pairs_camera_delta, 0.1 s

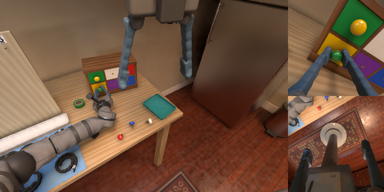R 24 -42 293, 0 71 70, 96 -19 19, 124. L -261 -37 837, -35 -56 75, 84 -54 0, 23. Camera 1430, 0 -71 -70

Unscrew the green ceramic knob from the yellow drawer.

R: position x=+0 y=+0 z=+0 | L: position x=+1 y=+0 z=+0 rotation rx=+12.0 ry=+18.3 rz=-25.1 grip=-5
